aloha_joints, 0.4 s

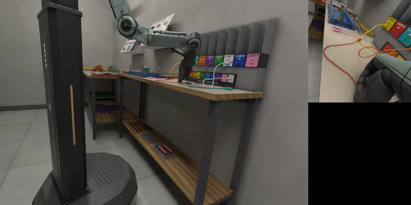R joints 52 16 72 37 -93 -84, 453 -271 853, -8 11 -99, 81 58 0, 0, tips 22 47 129, 25 62 131, 8 54 76, -14 51 67. Torso joints 792. Base. Camera -312 -827 934, 69 69 -23, 72 -69 7
[0.905, 0.282, 1.256, 0.654, -1.628, -1.469, 0.00, 0.022, 0.047, 0.129, 0.025, 0.062, 0.131, 0.008, 0.054, 0.076, -0.014, 0.051, 0.067, 0.792, 0.000, 0.000, 0.000]

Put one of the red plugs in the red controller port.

[0.914, 0.248, 1.298, 0.650, -1.665, -1.505, 0.00, 0.024, 0.058, 0.122, 0.028, 0.051, 0.124, 0.008, 0.054, 0.076, -0.014, 0.051, 0.068, 0.792, 0.000, 0.000, 0.000]
